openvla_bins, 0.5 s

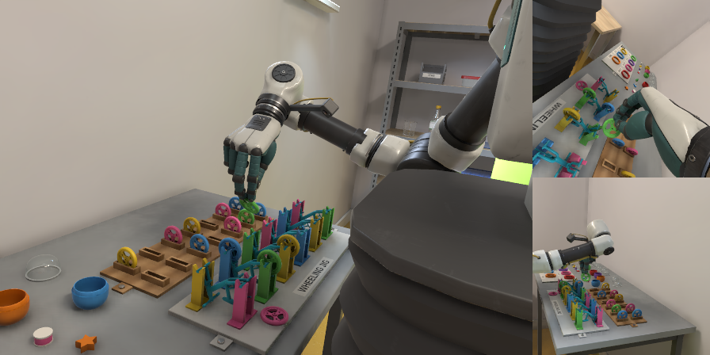R -29 27 699, -19 96 19, -39 10 -92, 0, tips 15 44 122, 23 52 124, 6 54 125, -10 43 56, -22 41 51. Base. Camera 359, 10 -96 -26

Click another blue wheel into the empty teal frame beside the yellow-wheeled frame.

93 132 120 122 80 166 0 128 128 128 128 128 128 128 128 128 128 128 128 128 128 128 128 128 128
